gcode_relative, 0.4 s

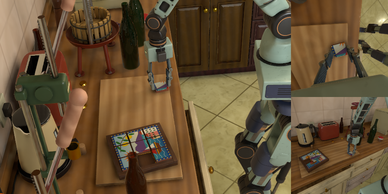R 462 -11 41, 0 0 -100, -94 -34 0, 52. Base. Camera 324 1401 1100, 11 -78 -62, -99 -8 -7

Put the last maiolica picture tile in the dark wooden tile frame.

G91 G1 X0.2 Y12.8 Z39.7 A-0.5 B-0.1 C3.0 S43.5
